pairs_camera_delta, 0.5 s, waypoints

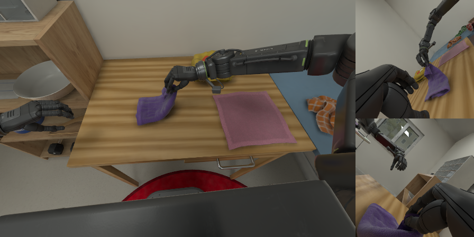R -31 -103 500, -57 48 67, -82 -26 -51, 0, tips 14 33 105, 19 43 106, 2 40 105, -11 38 102, -24 39 92. L -334 10 407, 48 19 86, -70 68 24, 40, tips 13 -13 104, 18 -66 105, 4 -66 105, -10 -66 102, -23 -68 92. Base. Head -6 57. Camera 1265, 0 -54 -84

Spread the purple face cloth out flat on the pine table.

R: position x=+31 y=+9 z=+20 rotation rx=+0.0 ry=+1.2 rz=+1.7 thumb thumb_x=+2 thumb_y=+25 thumb_z=-12 index index_x=-3 index_y=-15 index_z=-7 middle middle_x=+2 middle_y=-7 middle_z=-4 ring ring_x=+0 ring_y=+0 ring_z=+0 little little_x=+0 little_y=+0 little_z=+0 | L: position x=+7 y=-2 z=+7 grip=+1 thumb thumb_x=+0 thumb_y=+0 thumb_z=+0 index index_x=+0 index_y=+0 index_z=+0 middle middle_x=+0 middle_y=+0 middle_z=+0 ring ring_x=+0 ring_y=+0 ring_z=+0 little little_x=+0 little_y=+0 little_z=+0 | base forward=+0 left=+0 turn_left=+0.0 | head pan=+0.0 tilt=-0.1
